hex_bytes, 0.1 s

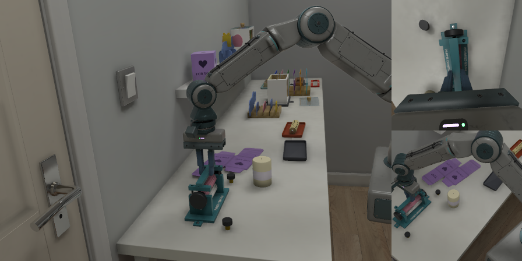R -6 437 1020, -1 100 0, -96 -1 29, 18. Base. Camera 543, -3 30 96, 100 8 0

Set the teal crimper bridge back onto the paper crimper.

8027FC81C800800800FFF800800800
